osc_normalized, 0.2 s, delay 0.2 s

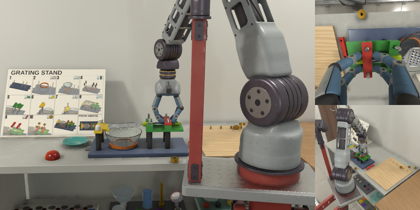R 595 308 959, 0 0 -100, -20 98 0, 25, tips 19 -21 147, 18 20 146, -18 20 146, -18 -20 146. Base. Camera -589 170 1281, 96 14 -22, 15 -99 0

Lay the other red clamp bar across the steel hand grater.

[0.000, 0.000, 0.087, 0.000, 0.000, 0.000, 0.44, 0.000, -0.025, 0.000, 0.000, 0.029, 0.000, 0.000, 0.029, 0.000, 0.000, -0.029, 0.000, 0.000, 0.000, 0.000]
